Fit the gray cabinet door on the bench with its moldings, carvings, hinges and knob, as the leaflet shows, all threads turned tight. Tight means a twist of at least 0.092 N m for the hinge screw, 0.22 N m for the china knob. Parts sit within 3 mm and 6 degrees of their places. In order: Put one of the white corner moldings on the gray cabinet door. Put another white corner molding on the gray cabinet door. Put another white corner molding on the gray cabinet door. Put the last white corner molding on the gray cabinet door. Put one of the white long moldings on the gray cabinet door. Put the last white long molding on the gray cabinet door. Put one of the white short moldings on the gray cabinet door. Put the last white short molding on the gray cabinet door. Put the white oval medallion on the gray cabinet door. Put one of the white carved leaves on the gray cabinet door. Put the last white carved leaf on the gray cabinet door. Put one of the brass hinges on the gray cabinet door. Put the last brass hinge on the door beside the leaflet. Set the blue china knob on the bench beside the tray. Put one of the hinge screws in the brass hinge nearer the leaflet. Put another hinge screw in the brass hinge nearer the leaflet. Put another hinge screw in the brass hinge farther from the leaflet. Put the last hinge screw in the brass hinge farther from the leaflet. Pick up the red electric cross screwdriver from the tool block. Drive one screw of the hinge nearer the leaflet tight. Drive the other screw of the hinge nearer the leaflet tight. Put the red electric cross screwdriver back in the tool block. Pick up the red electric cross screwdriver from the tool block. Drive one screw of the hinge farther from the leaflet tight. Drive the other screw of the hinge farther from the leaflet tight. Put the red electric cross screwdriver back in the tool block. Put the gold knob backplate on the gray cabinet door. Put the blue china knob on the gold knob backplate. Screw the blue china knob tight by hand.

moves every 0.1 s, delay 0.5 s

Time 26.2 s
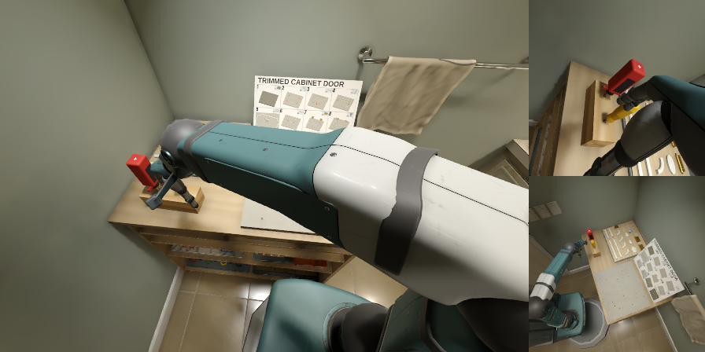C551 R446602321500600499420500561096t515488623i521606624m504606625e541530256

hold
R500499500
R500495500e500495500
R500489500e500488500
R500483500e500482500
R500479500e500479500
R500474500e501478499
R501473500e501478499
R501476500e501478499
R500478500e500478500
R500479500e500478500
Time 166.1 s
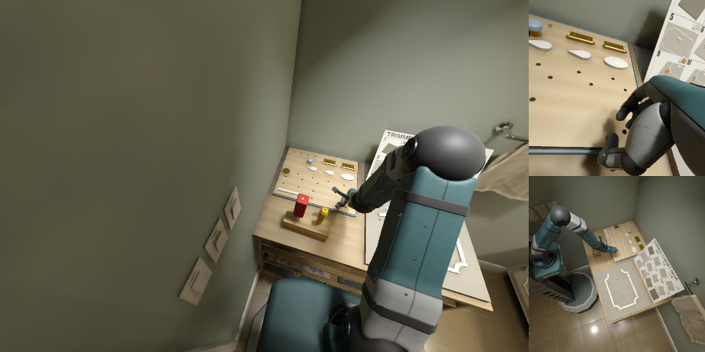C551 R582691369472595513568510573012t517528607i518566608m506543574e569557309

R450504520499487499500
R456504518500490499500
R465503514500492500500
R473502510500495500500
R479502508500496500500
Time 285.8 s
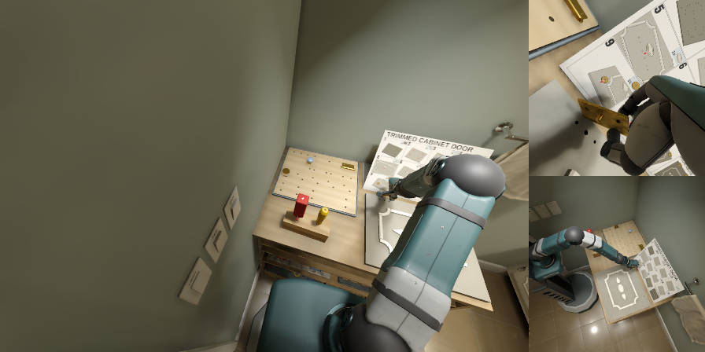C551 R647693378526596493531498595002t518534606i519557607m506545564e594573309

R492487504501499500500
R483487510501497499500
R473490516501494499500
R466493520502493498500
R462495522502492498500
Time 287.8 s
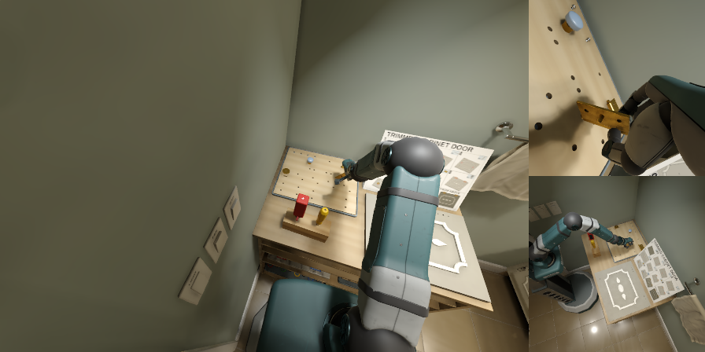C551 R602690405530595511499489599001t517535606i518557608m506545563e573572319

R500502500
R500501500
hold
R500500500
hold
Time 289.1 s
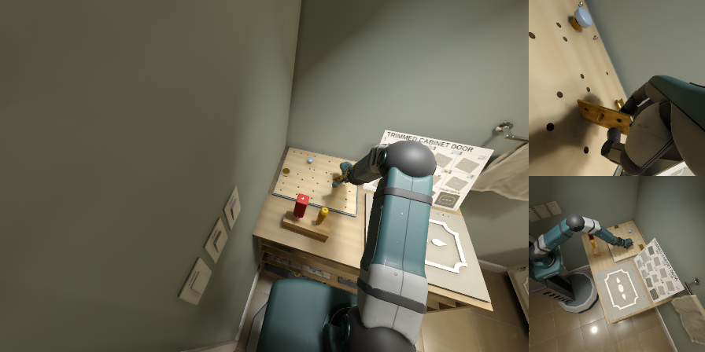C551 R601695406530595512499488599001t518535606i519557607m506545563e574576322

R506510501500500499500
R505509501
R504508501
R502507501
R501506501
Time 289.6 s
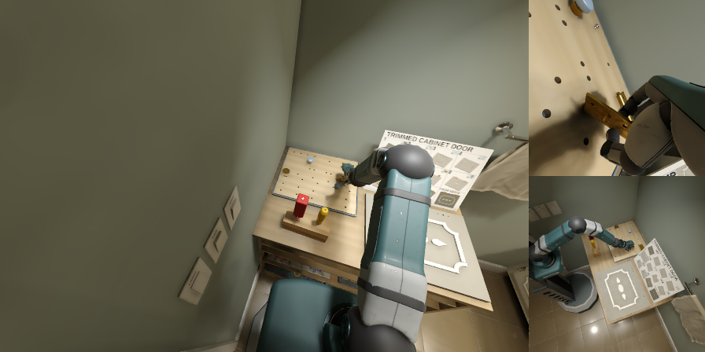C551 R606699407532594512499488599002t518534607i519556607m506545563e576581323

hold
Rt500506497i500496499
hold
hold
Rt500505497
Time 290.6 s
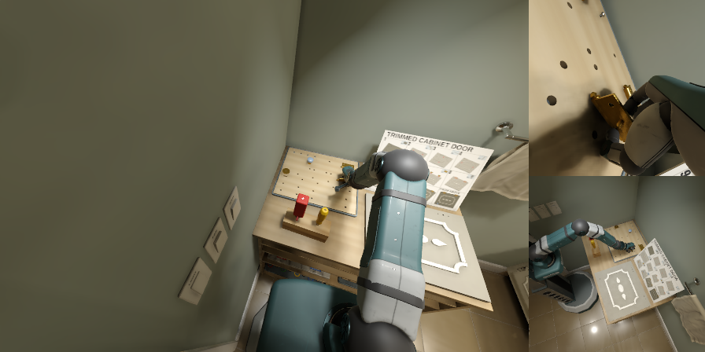C551 R608704407533594512499488599002t519534607i519556607m506545563e577585324

hold
R501500500
hold
R500500501
R499500502
hold
R499500501
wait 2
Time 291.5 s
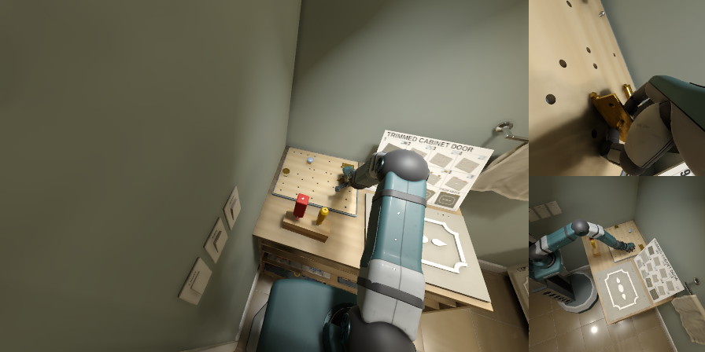C551 R608704407533594512499488599002t518534607i519556607m506545563e577585324

R500500500
Rt500505498i500498499
R500500500498500500500t500502499i500499499
R500500500496500501500t500499500i500501500
R500500500495500502500t500496501i500503500
R500499500495500502500t500494501i499505500
R501500500495500501500t498484500i497519500m500499505
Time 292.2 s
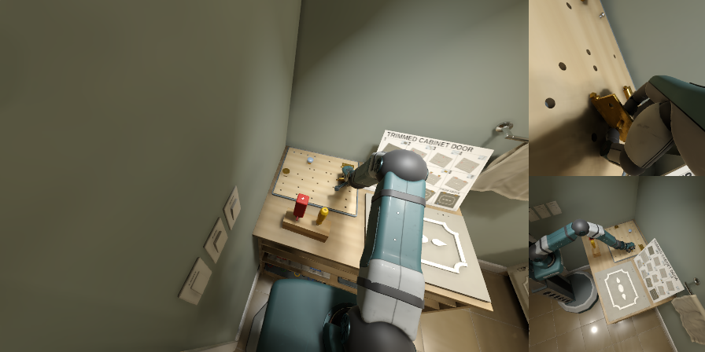C551 R607704408533594512499488599002t518534607i519556607m506545563e577586325

R501500500496500501500t495480500i498519500m500500506
R500500499496500501500t496485500i498514500m500500506
R500500498497500501500t499494500m500500506
R501500497t501501500m500499505
R501500496m500499504
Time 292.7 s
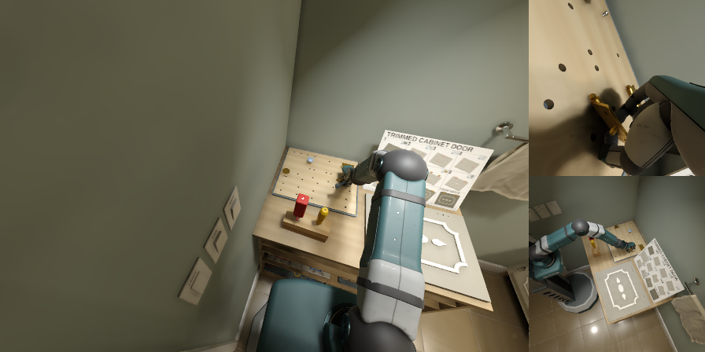C551 R607704408530595504498496600014t518526608i518564607m506545564e577586325

R500500495
R500500495t500502499
R500500495
R501500495
R500500496
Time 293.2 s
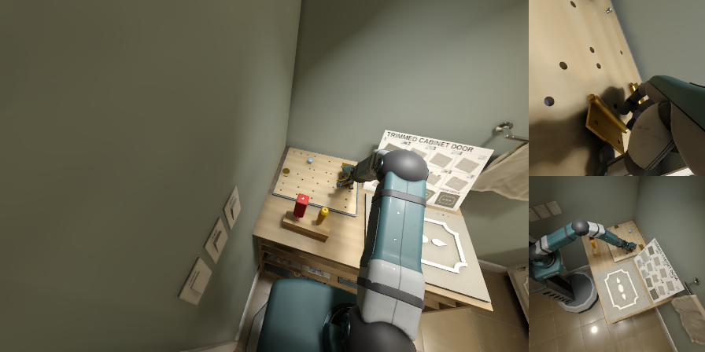C551 R608704406529596500499500600032t515513608i516578607m506544573e577585324

R499500497
R499500498
hold
hold
hold
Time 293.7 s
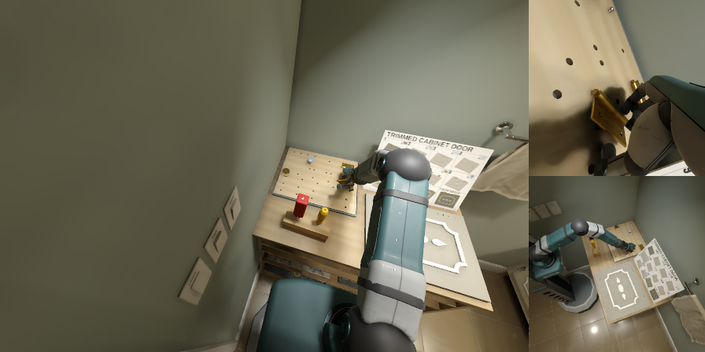C551 R608704404529596500499500600030t516515607i516578607m506543574e577584324

R498500501496496499500
R495499502493493498500
R493498502492492498500
R493498502493493498500
R496499501495496499500
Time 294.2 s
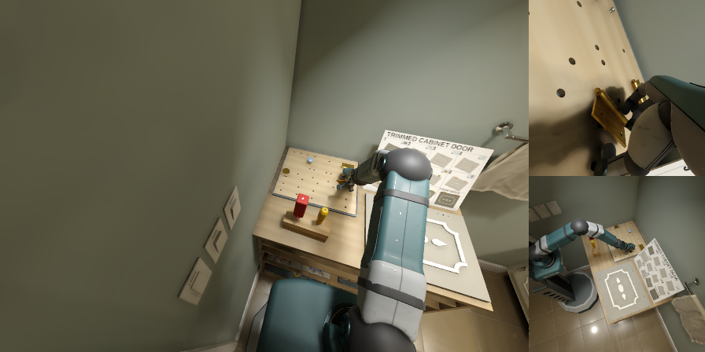C551 R607704403529596500499500600030t516515607i516578607m506543574e577583324

hold
hold
R500499500500500500500t501504499i501495500
Rt501505499
hold
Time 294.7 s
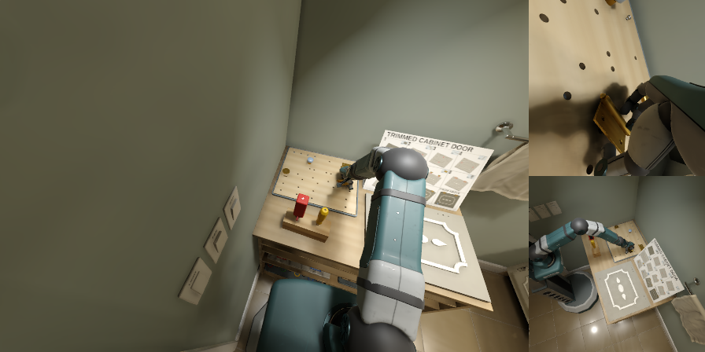C551 R605704404533594493487512598030t515515607i516578607m506543574e576584324

Rt500504500i500495500
Rt500499500i500499500
Rt500502500i500498500m500500499
Rt500503499i500497499m500500497
hold
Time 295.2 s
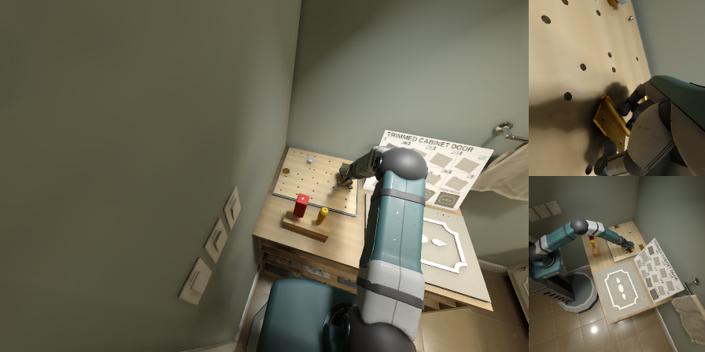C551 R605704404533594492487512598025t516519606i517574607m506543574e576584324

Rt501504499i501496499m500500497
Rt501504499i501495499m500500497
Rm500500497
Rm500500497
R498501500500503502500m500500497
R497501499500505504500
R496501499499506505500m500500497
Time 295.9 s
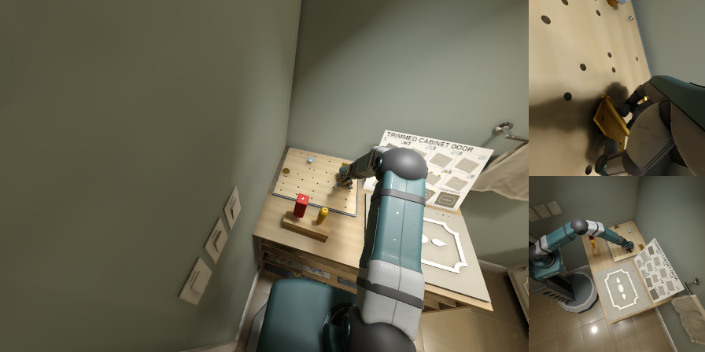C551 R605704404533594492487512598023t517520606i517573607m506543570e576584324

R496501499499506505500
R498501499
Rt499504499m500501498
R501501500500500500500
hold
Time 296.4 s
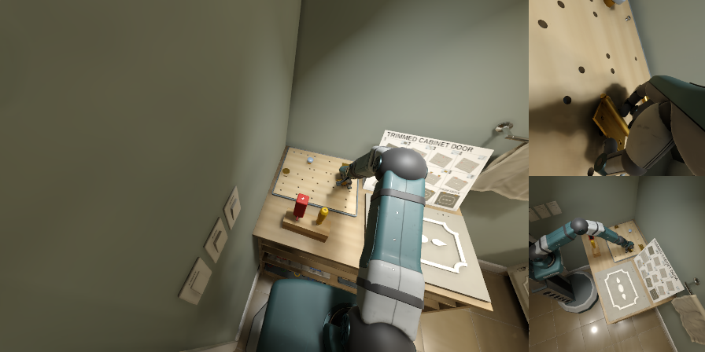C551 R604704404530595491491512599022t517521606i517573608m506543566e575584324

hold
Rt500502500i500497499
R501500499t501500500i500499500
Rt500498500i500502500
Rt498496500i500504500
R501501500t498495501i500505500
Rt499497500m500500501
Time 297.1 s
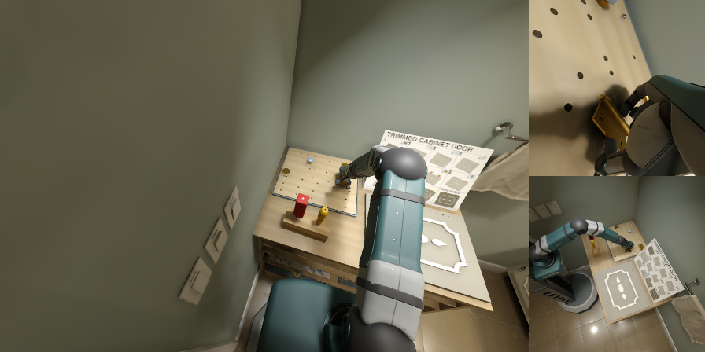C551 R603704404525596489496512599023t516521606i517573608m506544563e575584325

Rm500499505
Ri499501500
Ri499501500
R499499501t500499500
hold
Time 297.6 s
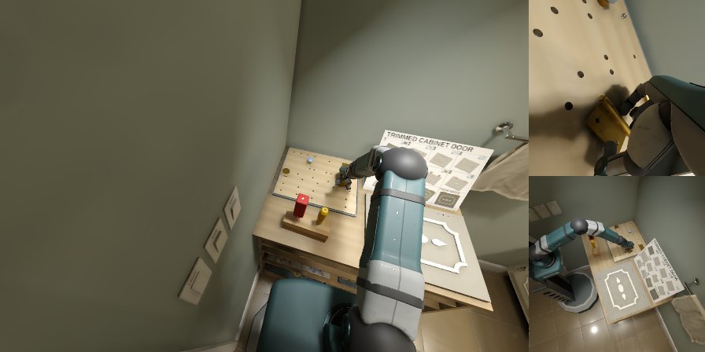C551 R603704403525596489496512599028t515517607i517577608m506544563e575584324

R500499500m500500502
Rm500500504
Rm500500505
Rm500500504
hold
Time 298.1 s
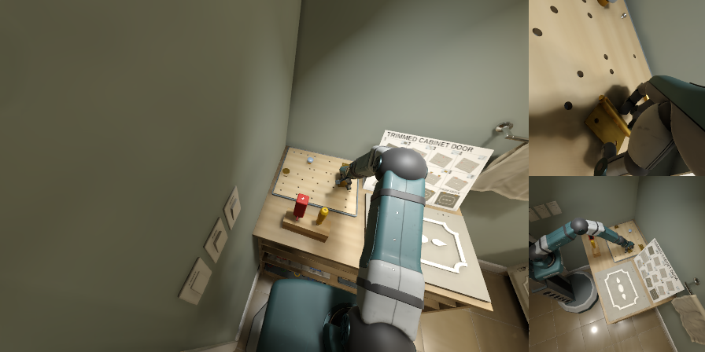C551 R603704404525596489496512599030t516516607i516579608m506543568e575584324

hold
R500501500504501499500m500500501
R499501499509501498500
R499502498511501497500
R499502498510501497500
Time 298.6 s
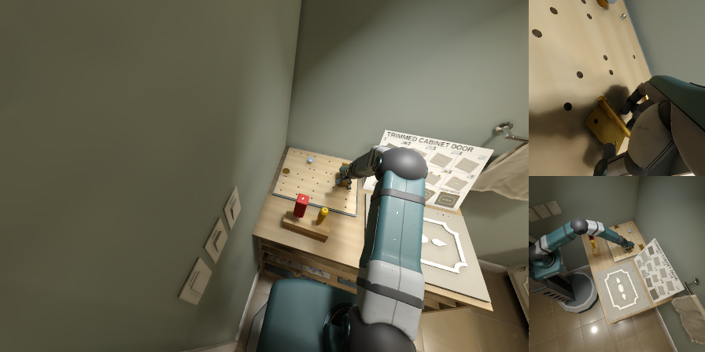C551 R603704404525596489496512599031t516515607i516579608m506543573e575584324

R500502499507500498500
hold
R500501500
hold
hold
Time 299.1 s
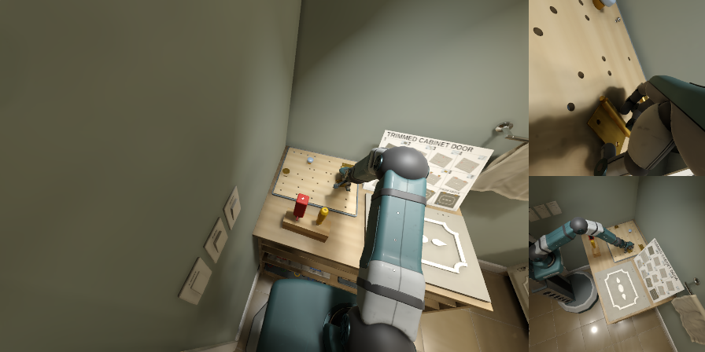C551 R603704404528596500497501600031t516515607i516579608m506543574e575583324

Rt501505499i501495500
hold
Ri501495500
Rt500504500i500495500
Rt500499500i500495500
Rt500499500i500499500
Rt500503499i500497498m500500498
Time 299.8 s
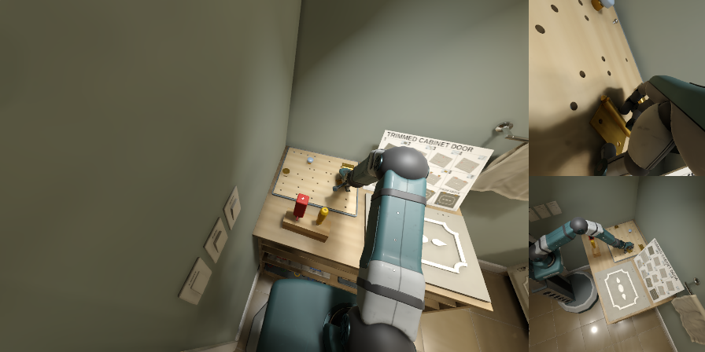C551 R603705404529595504497497600027t516518607i516576608m506543574e575583324

Rt501507499i501495498m500500497
Rt501508498m500500497
Ri501493498m500500497
Rt501508498m500500497
Rm500500497
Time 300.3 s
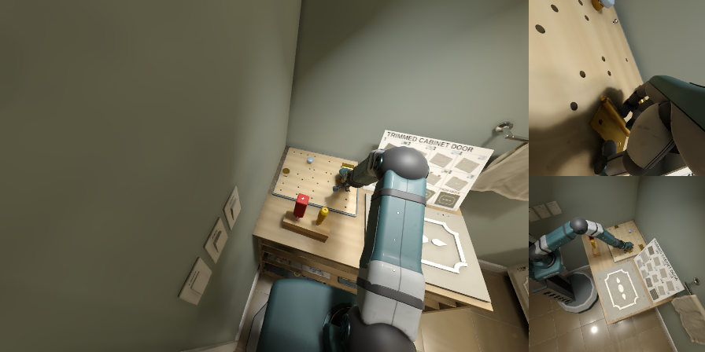C551 R603705404529595504497497600024t516518607i517572608m506543574e575583324

Rm500500497
R500498500
R500495500m500500497
R500491500
R500487500m500500497
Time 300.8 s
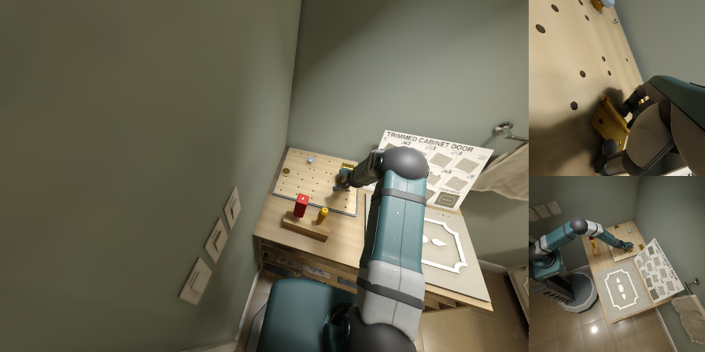C551 R603705404529595504497497600023t516520607i517572607m506543570e575583324

R504484498500501500500
R511484494500503501500
R522485489499505501500t500508497m500501499
R534487482499508501500
R542490478499509501500
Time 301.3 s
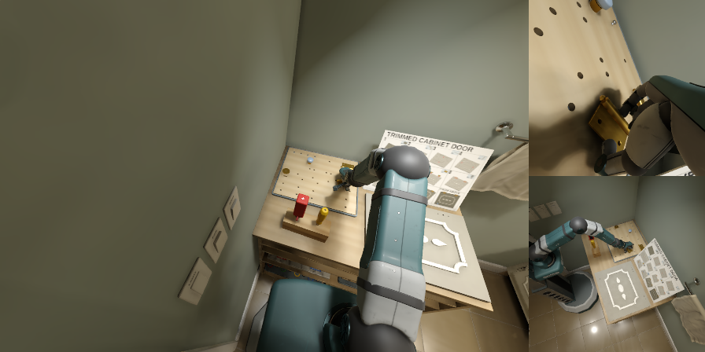C551 R603703403529595504497497600023t517520607i517572607m506543565e575581323

R546494475500510501500
R547497475500510501500
R547499475499510501500
R543500477499510501500
R538501479500509501500
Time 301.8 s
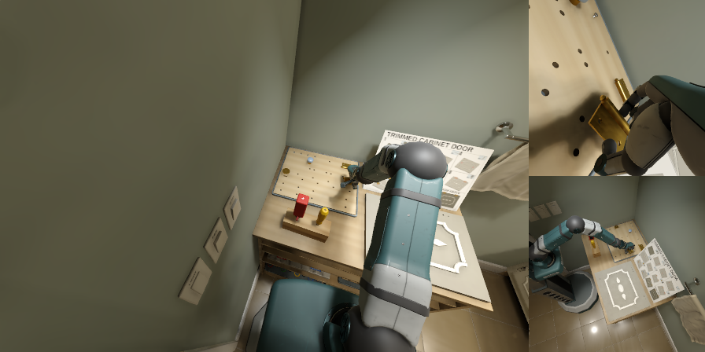C551 R613695398528596501506497600023t517520607i517572608m506544563e580574318

R531503483500507500500
R525505486500505500500
R518507490500504500500
R513508493500503500500
R508509495
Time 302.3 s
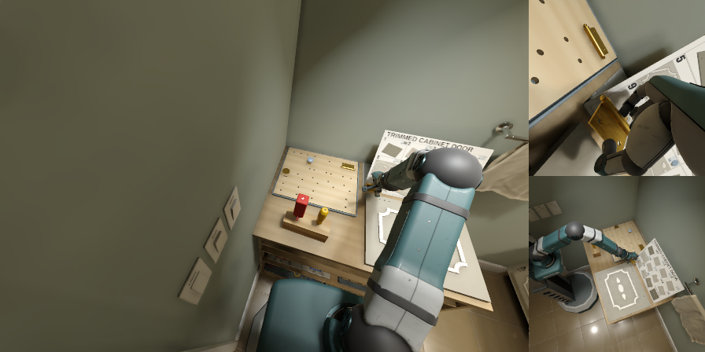C551 R634694386526596496522498598023t517520607i517572608m506544563e589574313

R503509498
R501508500
R500506500
R500504499
R499502500
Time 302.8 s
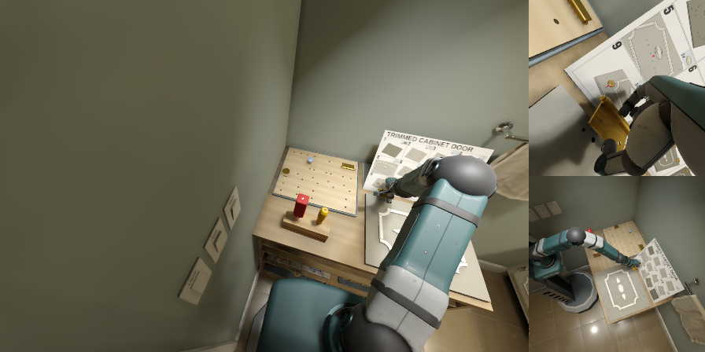C551 R646697380525597494531498595023t517520607i517572608m506544563e595576310

hold
hold
hold
R500499499500501501500
R500500498500502502500
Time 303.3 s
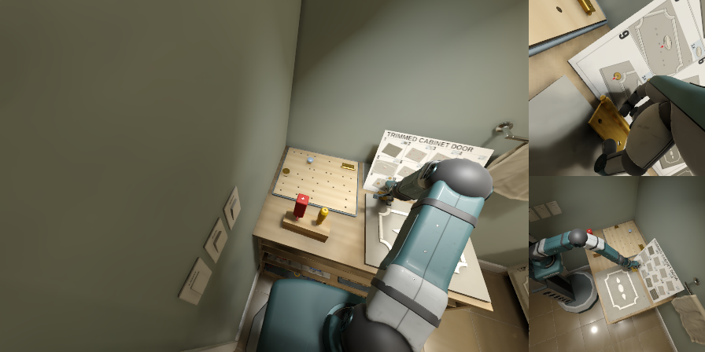C551 R647700379525597493531498595023t517520607i517572608m506544563e596579311

hold
R500501500
R499502500
R499502500
R500502500
hold
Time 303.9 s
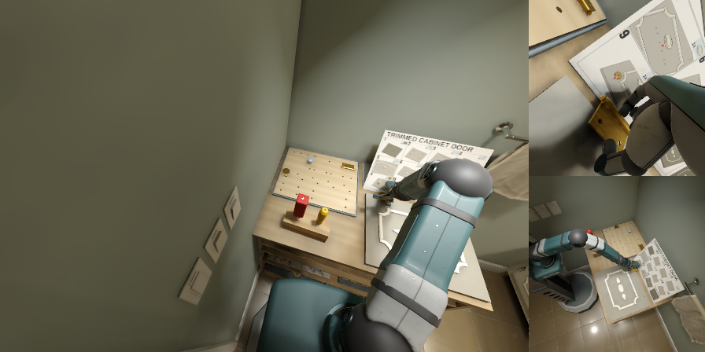C551 R646701379524597493533499594023t517520607i517572608m506544563e596579311

R500501500
hold
hold
hold
R500501500
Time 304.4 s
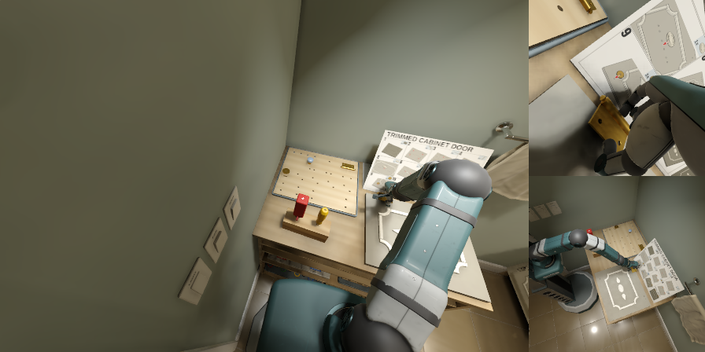C551 R646702379523597493533499594023t517520607i517572608m506544563e596580311

R501502500t499507497i501493498m500501500
R501503500
R500503500
hold
R500502499
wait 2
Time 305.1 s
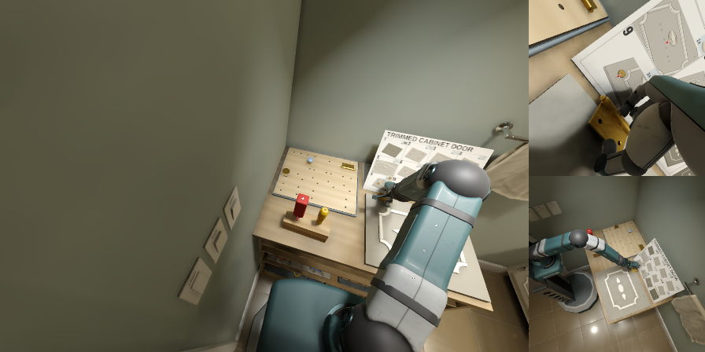C551 R646703379523597493533499594024t516520607i517572608m506545563e596581312

R501500500
hold
Rt499505498i501494499
Rt499502500i500498500
Rt500499500i500501500
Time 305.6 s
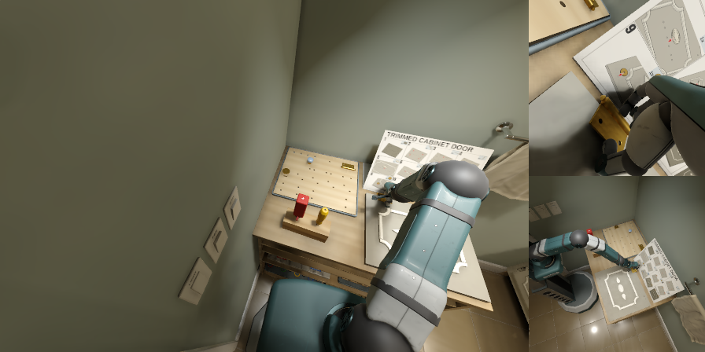C551 R646703379523597493533499594024t516520607i517573608m506545563e597581312

Rt499497500i499503500
Rt499496500i500504500
hold
R499500500i500502500m500500501
R499500500t500499500
hold
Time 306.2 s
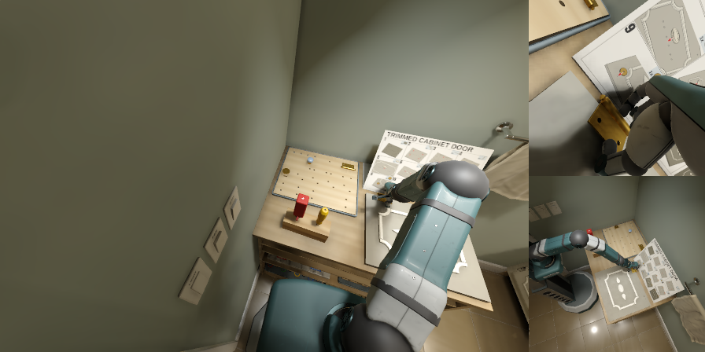C551 R647703379523597493533499594025t516520607i517573608m506545563e597581312

R499499500
R499498500
R500494500
R500490500m500499504
R500484500m500500506
R500481501t501500500m500500506
R500487500m500500505
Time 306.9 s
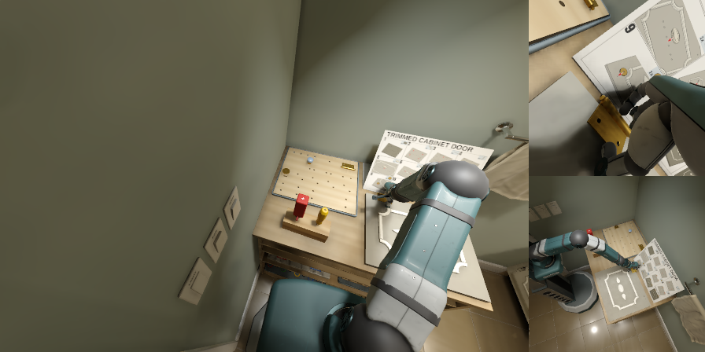C551 R646703379523597493533499594030t516517607i516577608m506545564e597581312

R500495500m500499504
Rm500499504
hold
R500501500t499499500i499501499
R500508500502502500500
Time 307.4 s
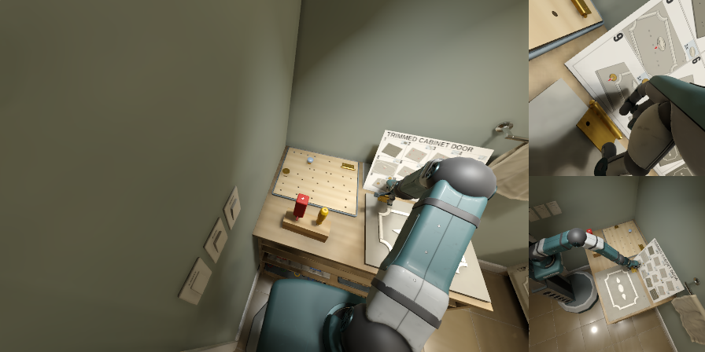C551 R646697379523597493533499594030t516516607i516577608m506545569e595577310

R500515500503503501500i500501500
R499517500
R500514500
R500510500
R500505500
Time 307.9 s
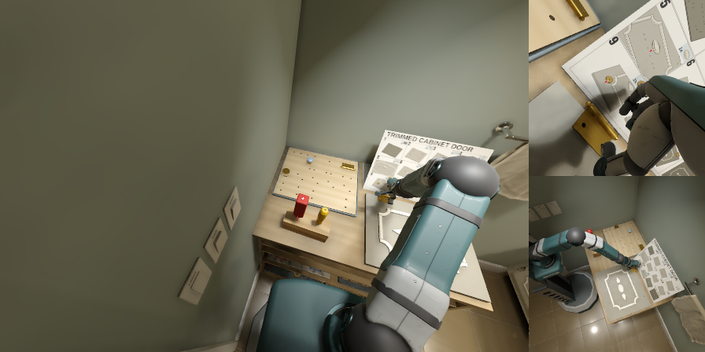C551 R646696379523597493533499594030t516516607i516578607m506544574e595577310

hold
hold
hold
hold
hold
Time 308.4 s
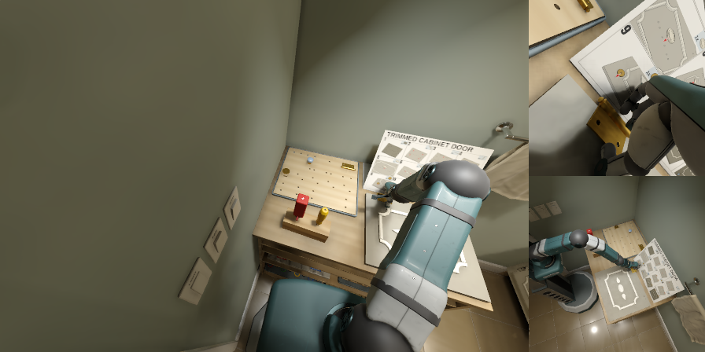C551 R646703379522597495536497593030t516516607i516578608m506544574e597581312

R499500500
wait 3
R499500501t501505499i501495500
hold
Ri501495500
Rt500504500i500495500
Rt500498500i499500500
Rt500501500i500498499m500500499
Rt500503499i501496498m500500497
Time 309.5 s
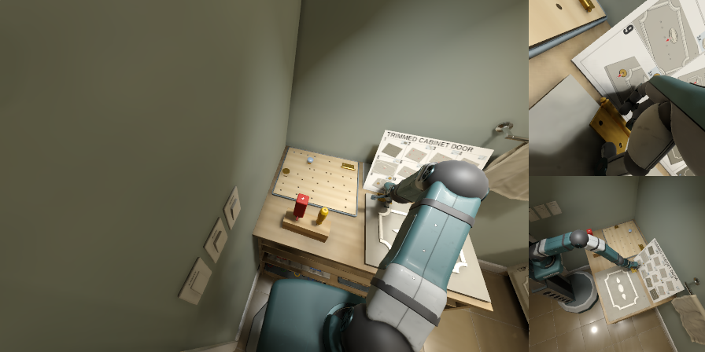C551 R646704379522597495536497593025t516519606i517575608m506544574e596581312

Rt500505499i501494498
Rm500500497
Rt501505499m500500497
Rm500500497
R501500500m500500497
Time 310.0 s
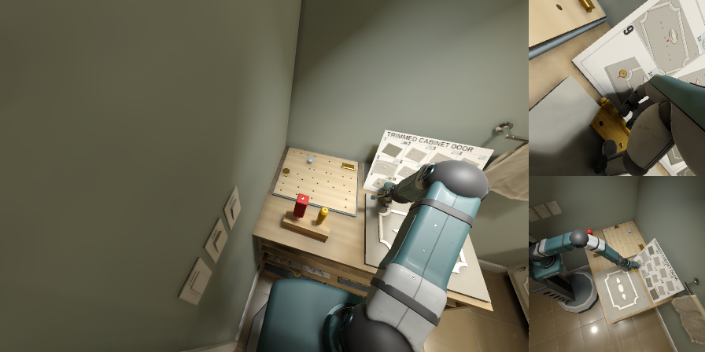C551 R646704379522597495536497593024t516519606i517573608m506544574e596581312

Rm500500497
R500500500500499499500
R500500500499497498500m500500497
R500500500499496497500
R500500500499495496500t499505498m500500497
R499500500499496497500
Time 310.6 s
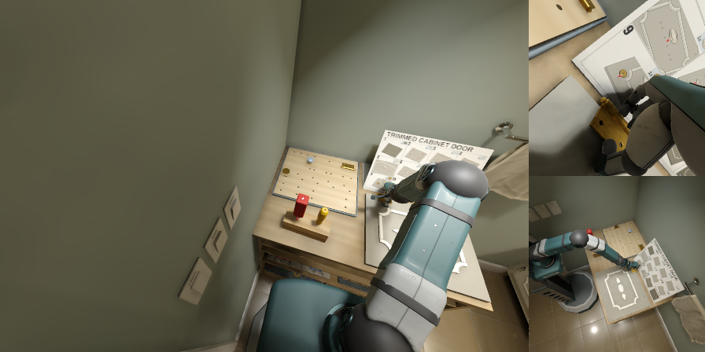C551 R646704379522597495536497593023t517520607i517572607m506544568e596581312

hold
hold
R500500500t499504499i500496499m500501500
Rt500501500i500498500
Rt500499500i500501500m500500501
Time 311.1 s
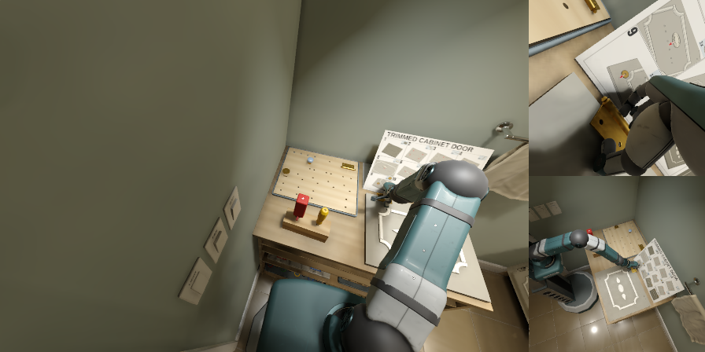C551 R646703379527596495530497595023t518520607i517572607m506544564e596581312

Rt500497500i500503500m500499500
Rt499496500i500504500
hold
R499500501t499499500m500500504
hold
Rm500500503
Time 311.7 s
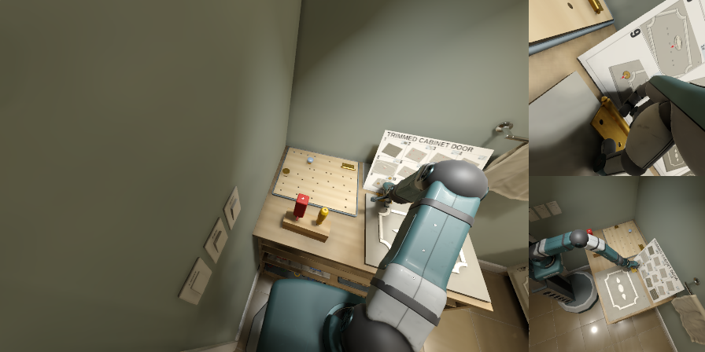C551 R646703379528596495529497596025t517519607i517574607m506544564e596581312

R500499500m500500504
R500497500m500500505
R500494500m500500505
R500490500m500500504
R500484500
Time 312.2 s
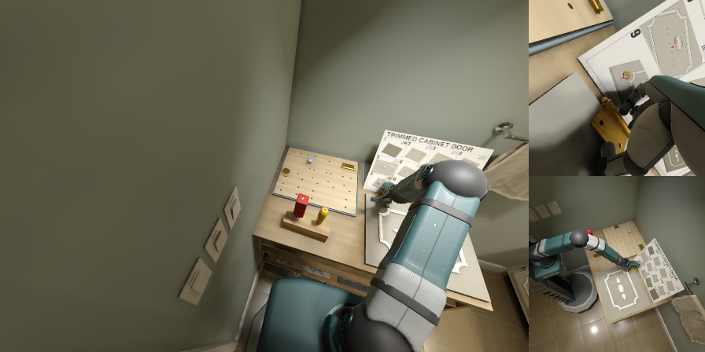C551 R646703379527596495529497596029t516516607i517577608m506544567e596581312

R500481500
R500487500m500500501
hold
hold
hold
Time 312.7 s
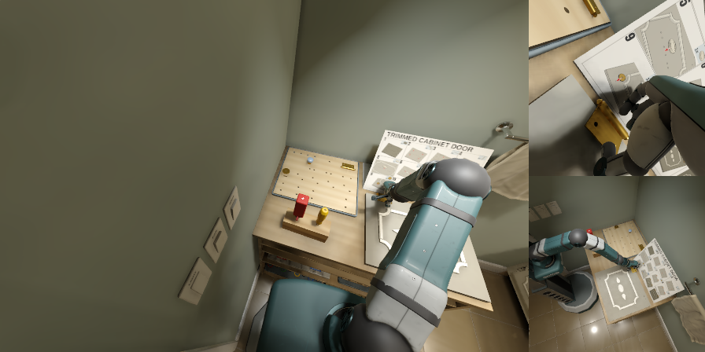C551 R646700379528596495529497596029t516516607i517577608m506543573e596579312

R500500499
R500497498
R498491496
R491488489500501501500
R482487481500503504500
R471489485500505507500
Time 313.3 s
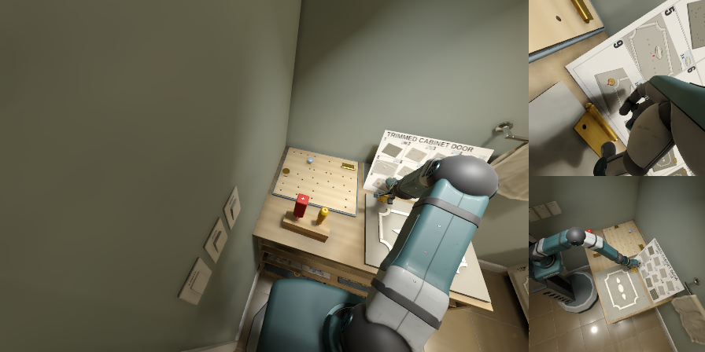C551 R646696380528596495529497596029t516516607i517577608m506543574e594576310

R462491499500506511500
R459494517499505512500
R464497533498504512500
R472500543498503510500
R478503548498503509500
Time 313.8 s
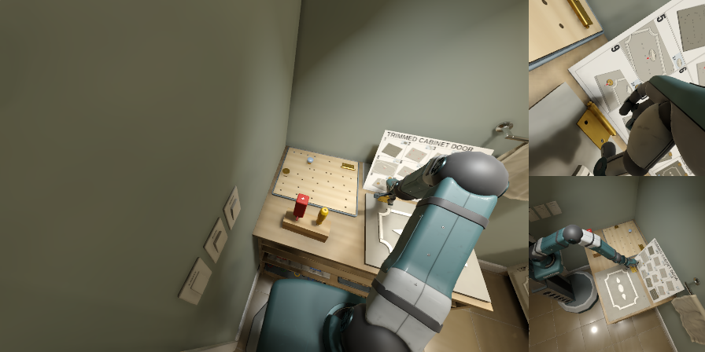C551 R642692375525597494531497595029t516516607i517577608m506543574e592570307

R483505550498502507500
R487506552499501506500
R491507549499501504500
R495506543500501503500
R498505535
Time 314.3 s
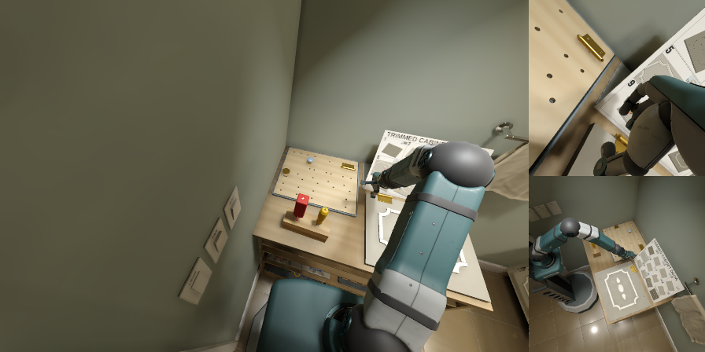C551 R623689385506599491538506592029t516516607i517577608m506543574e585568311

R500504527501499500500
R501504521
R502503516
R502502511
hold
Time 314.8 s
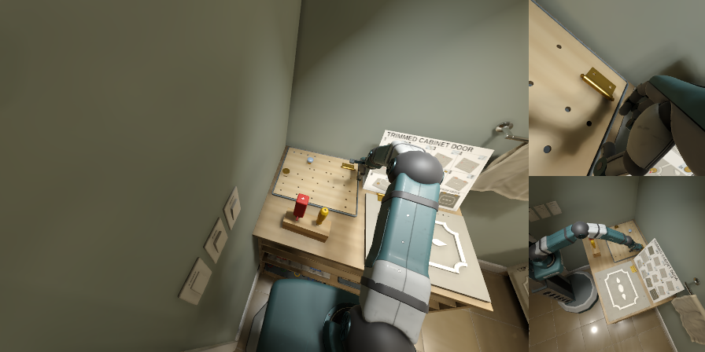C551 R617693411495599488540513591029t516516607i517577608m506543574e582589324

R500500501500500500500
hold
hold
R501502499t499494508i498510513
R501504499t499490515i498513518
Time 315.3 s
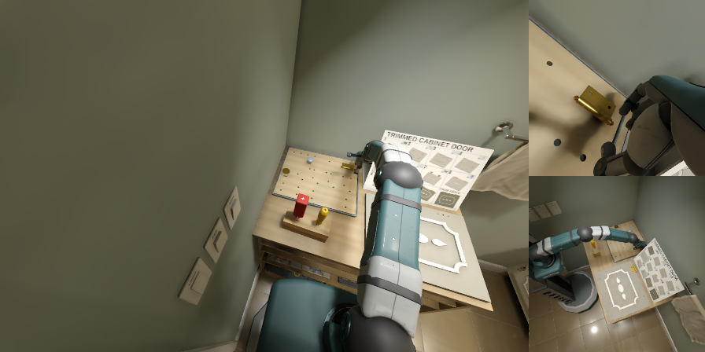C551 R618694420495599488539513591029t516516607i517577608m506543574e582598326

R500505500t498490515i499511514
R500506500t502493509
R500506500t501497504
R499506500t502498501
R498504498
